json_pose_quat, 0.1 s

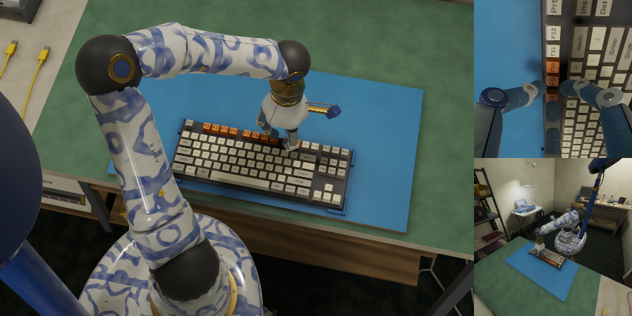R 418 -98 928, 0 0 -100, -88 48 0, 20, tips 0 -18 146, 16 9 146, -15 9 147. Base. Camera -254 -189 2132, 44 13 -89, 22 -97 -3
{"arm": {"position": [0.418, -0.098, 0.928], "rotation": [0.001, 0.509, -0.861, -0.001], "gripper": 0.020, "thumb": [0.000, -0.018, 0.146], "index": [0.016, 0.009, 0.146], "middle": [-0.015, 0.009, 0.147]}, "base": [0.000, 0.000, 0.000]}

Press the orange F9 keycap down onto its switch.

{"arm": {"position": [0.420, -0.098, 0.928], "gripper": 0.019, "thumb": [0.000, -0.017, 0.146]}}
